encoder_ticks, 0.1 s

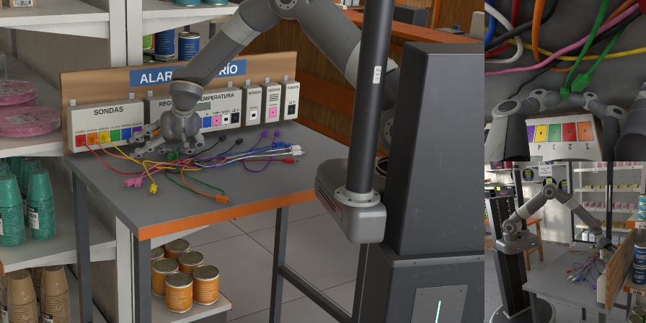R joints -42 46 5 90 -59 32 -13, 629 444 6, 50 6 -86, -4 100 5, 8, tips 0 -18 157, 30 129 153, 0 14 159, -30 126 156. Torso joints 728. Camera -1175 636 687, 91 -20 -36, -20 -98 4
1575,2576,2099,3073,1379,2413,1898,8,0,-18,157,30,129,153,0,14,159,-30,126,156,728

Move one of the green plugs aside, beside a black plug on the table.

1571,2580,2098,3069,1377,2420,1896,0,0,3,143,30,122,160,0,-19,135,-30,126,156,728
